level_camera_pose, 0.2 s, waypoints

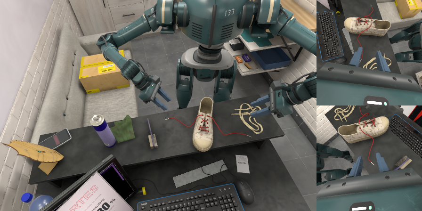R -28 659 525, 61 76 -22, -33 -1 -94, 40. L 307 624 444, -61 77 19, 30 0 95, 40. Base. Camera 785, -7 79 61, 100 9 0
R493665381561576478467499406040 L577656361439577519530500595040 B500500500

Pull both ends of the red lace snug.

R493655384561576478467499406040 L578652362439577519530500595040
